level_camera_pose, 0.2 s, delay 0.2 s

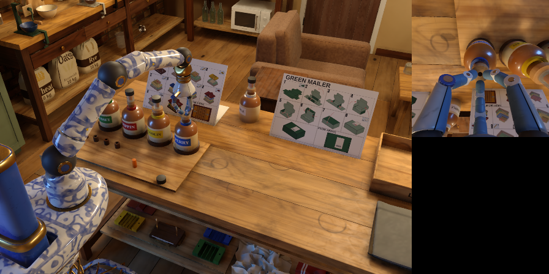R -91 910 1400, 0 100 0, -59 0 81, 13, tips 0 -15 147, 12 7 146, -13 7 146. Base. Camera 1118, 0 60 80, 100 0 0
R477727600500600500441500581013t500500500i500500500m500500500 B500500500

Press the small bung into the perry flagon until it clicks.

R477730600500600500441500581013t500500499i501500500
